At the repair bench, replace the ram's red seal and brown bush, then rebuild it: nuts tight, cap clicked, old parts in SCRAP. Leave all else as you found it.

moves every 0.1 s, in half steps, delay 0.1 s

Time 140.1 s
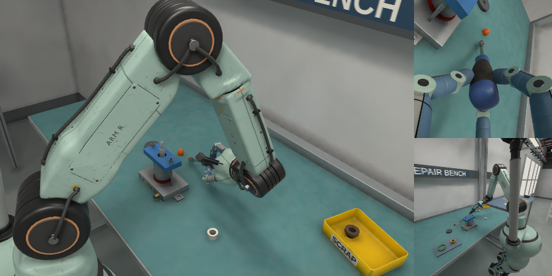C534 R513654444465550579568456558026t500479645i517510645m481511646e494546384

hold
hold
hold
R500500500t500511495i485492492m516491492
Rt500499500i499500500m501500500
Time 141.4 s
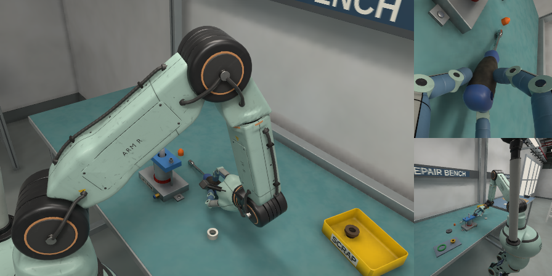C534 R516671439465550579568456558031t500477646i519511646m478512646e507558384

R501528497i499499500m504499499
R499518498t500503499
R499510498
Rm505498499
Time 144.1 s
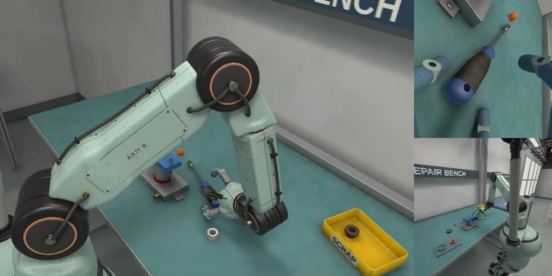C534 R517675438464550579569457558090t500448647i546526646m454528646e510562385

R498452501t500496500i506504500m495503500
R496432500
R482426509492502497500
R462424523478504495500i504502500m496502500
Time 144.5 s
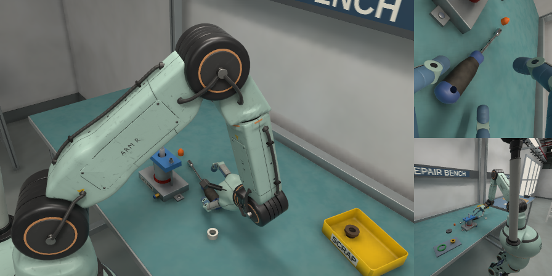C534 R516666438465550579569456558088t500446647i544526647m456526647e504555383

R440428536461504493500
R424436544443508488500
R426446543438510484500
R439452539445512483500
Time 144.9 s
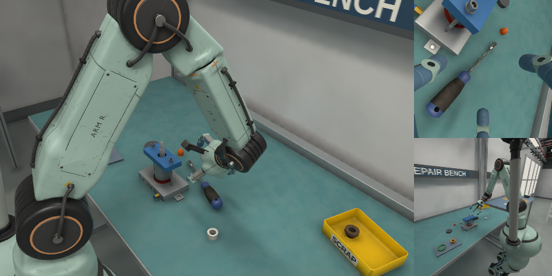C534 R504652445472572563569470566095t500445647i548528647m452528647e477536383

R450458534450512485500
R451462536451512486500
R445460538452512484500
R443462539454514483500
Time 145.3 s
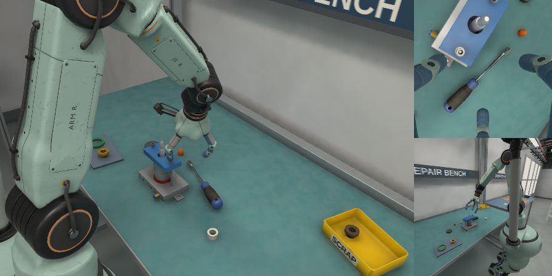C534 R493644451485592537572485568095t500445647i548528647m452528647e458529380

R448472535461512484500
R455488531469510486500
R469514520480506492500
R483540511490504498500
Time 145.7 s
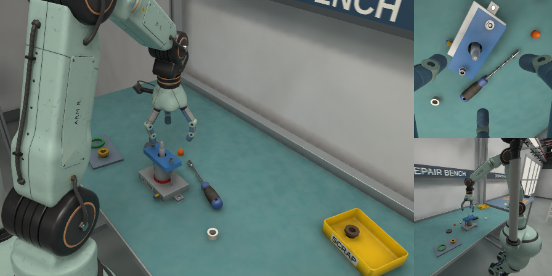C534 R480637459499600505577497564095t500445647i548528647m452528647e455529386

R495556503
R500560500
R500554500
R499548498
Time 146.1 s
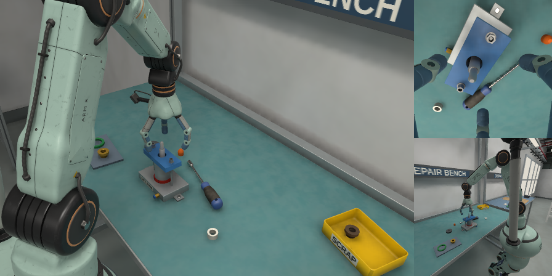C534 R478646460500600500578500563095t500445647i548528647m452528647e457533394

R499538498
R500528500
R500516500
hold
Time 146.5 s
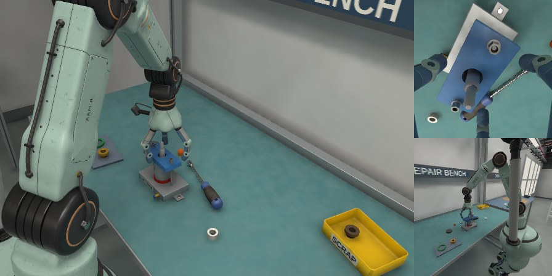C534 R478656460500600500578500563095t500445647i548528647m452528647e459535398

hold
Rt500505500i496498500m504498500
Rt500512500i490494500m511494500
Rt500512500i490494500
Rt500511500i490494500m510494500
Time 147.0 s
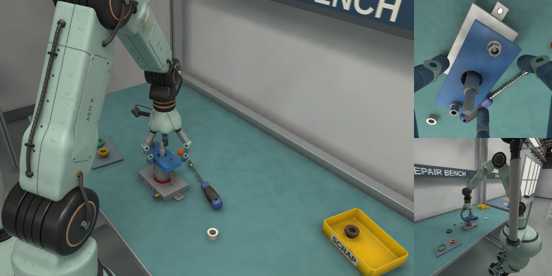C534 R478656460500600500578500563086t500450647i545526647m456525647e459535399

Rt500501500i497498500m502499500
Rt500506499i494497499m506497499
Rt500516496i483490495m517490495
Rt500526493i472484489m528484489
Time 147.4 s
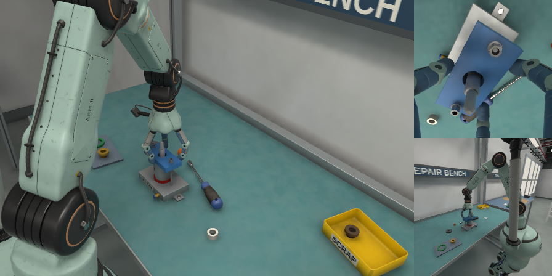C534 R478656460500600500578500563072t500453647i537522647m463521647e459535399

Rt500527492i475484489m524484489
R503490501t500534490i481482491m519482491
R503478501t500533490i490482494m511482494
R501472502t500532490i493481495m508481494
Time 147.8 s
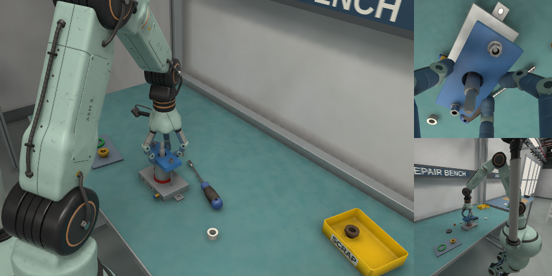C534 R478656460500600500578500563050t500455647i519519642m481518642e459535398

R501472502t500531491i495481495m506481495
R500472500t500530492i497481496m504481495
R500470500t500529492i498481496m503481496
R500458500i500481496m502481496
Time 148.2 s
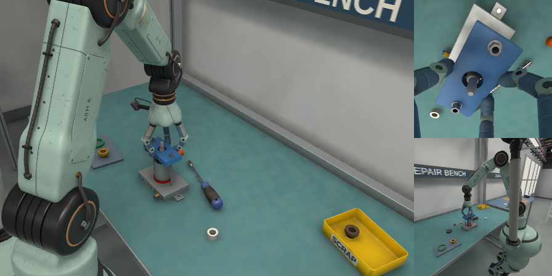C534 R478650460500600500578499563050t500454647i519518643m481518643e458533395

R501448502t500529492i500481496m500481496
R505442502i501481497
R511446504t500529493i489487494m511487494
R527466509t500530492i488487493m512487493
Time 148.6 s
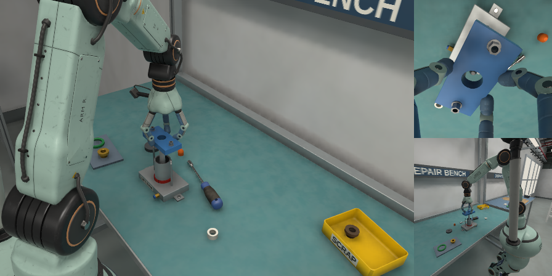C534 R479640460500600501578499563050t500454647i520517643m481517643e456531390

R546492517
R560516522t500527493i490486494m509485494
R564528522t500525494i492486495m507486495
R564536522t500524494i494488496m507488496
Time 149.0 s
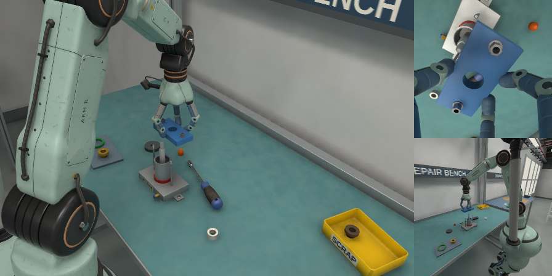C534 R487637464500600500578500563049t500455647i518519643m482519643e459532393

R564538522i495488496m506488496
R564538522t500523495m505488497
R564538522i495489497
R564538522
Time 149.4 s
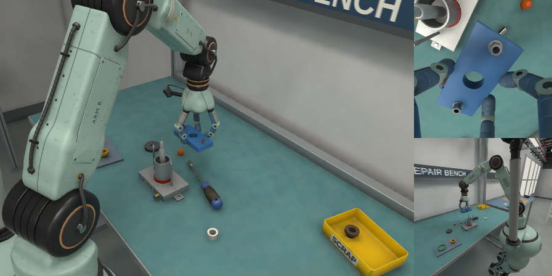C534 R501645468500600500578500563050t500455647i518519643m482519643e467539402

R562538523
R562538523
R562538521t500521495i496489497m504489497
R558540518
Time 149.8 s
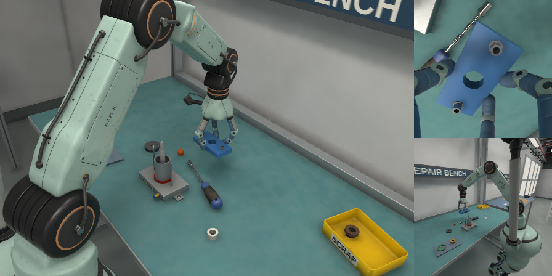C534 R514653473500600500578500563050t500455647i519520643m482519644e475547410

R551540517i497489497
R544540516
R538540515
R532540511
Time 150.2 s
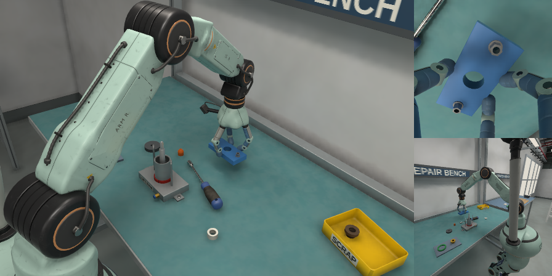C534 R527663477500600500578500563050t500455647i519520643m482520644e483557416

R526540507
R516536505
R512534505
R508530503
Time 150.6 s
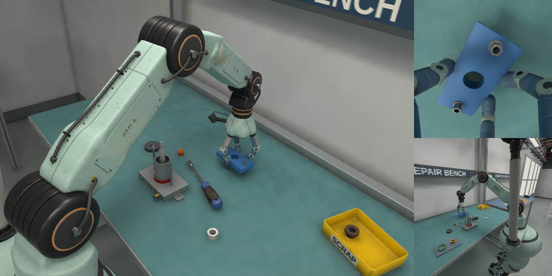C534 R533672479500600500578500563050t500455647i519520643m482520644e487564420

R504526500
R500520500
R500516500
hold
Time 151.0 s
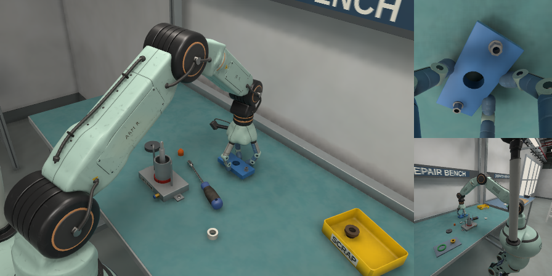C534 R534678480501600500578499563050t500455647i519520643m482520644e489568421

R500502500
hold
hold
Rt500517497i495493498m505494498
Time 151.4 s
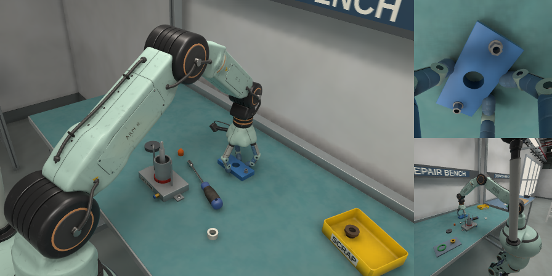C534 R534679480501600500578499563050t500455647i519520643m482520643e489569422

Rt500507499i499497499m501497499
Rt500499500i501500500m499500500
Rt500497500i503501500m497500500
Rt500495500i504502500m495501500
R499500498t500485500i523509502m476510502
Ri525507503m469510502
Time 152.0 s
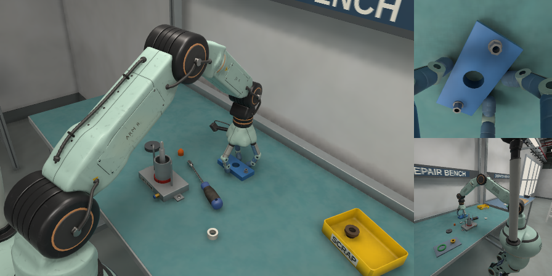C534 R534679480501600500578499563059t500451647i522522644m478522644e489569422

Rt500495500i520504502m478505502
Rt500505499m491500500
Rm499498500
hold
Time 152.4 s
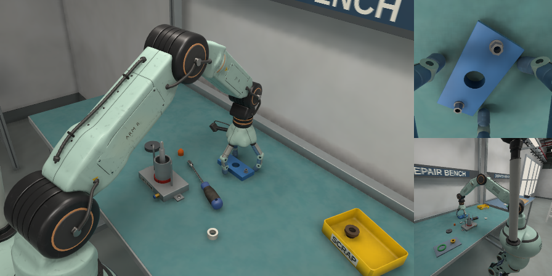C534 R534679480501600500578499563094t500444647i545527646m453528646e489568422

Rt500501500i501500500
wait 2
R500498500
R500488500
R500474500
R500466500
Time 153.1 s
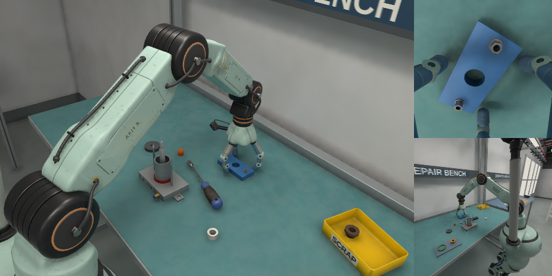C534 R534678480501600500578499563092t500446646i546527646m453528646e489568421

R501462502
R500474500
hold
R500500500
